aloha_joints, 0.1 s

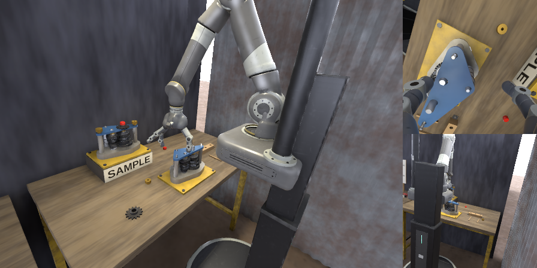R joints -10 22 5 133 -13 29 -12, 434 96 187, 1 -1 -100, 91 42 1, 116, tips 0 -74 176, 30 125 157, 0 66 178, -30 125 157. Torso joints 872. Base. Camera -159 665 589, 56 -74 -37, -77 -63 9
[-0.172, 0.380, 0.093, 2.323, -0.233, 0.501, -0.203, 0.76, 0.000, -0.074, 0.176, 0.030, 0.125, 0.157, 0.000, 0.066, 0.178, -0.030, 0.125, 0.157, 0.872, 0.000, 0.000, 0.000]

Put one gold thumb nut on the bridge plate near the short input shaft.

[-0.154, 0.398, 0.164, 2.276, -0.287, 0.541, -0.373, 0.66, 0.000, -0.066, 0.176, 0.030, 0.125, 0.157, 0.000, 0.055, 0.178, -0.030, 0.125, 0.157, 0.872, 0.000, 0.000, 0.000]
